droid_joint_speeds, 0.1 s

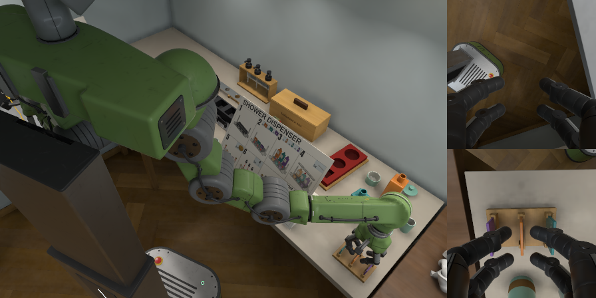R joints 69 15 30 49 141 117 5, 262 -660 81, 0 0 -100, 39 92 0, 20, tips 18 -18 147, 18 18 146, -18 18 146, -18 -18 146. L joints 72 -46 84 79 110 159 -100, 174 482 224, 0 0 -100, 75 67 0, 39, tips 18 28 147, 18 -28 147, -18 -28 147, -18 27 147. Torso joints 810. Base. Camera -297 -464 1039, 60 29 -75, 43 -90 -1

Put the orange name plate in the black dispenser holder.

[0.01, 0.10, -0.23, -0.08, 0.19, -0.32, 0.16, 0.83, 0.000, 0.000, 0.000, 0.000, 0.000, 0.000, 0.000, 0.000, 0.000, 0.000, 0.000, 0.000, 0.00, 0.00, 0.00, 0.00, 0.00, 0.00, 0.00, 0.68, 0.000, 0.000, 0.000, 0.000, 0.000, 0.000, 0.000, 0.000, 0.000, 0.000, 0.000, 0.000, 0.000, 0.000, 0.000, 0.00]
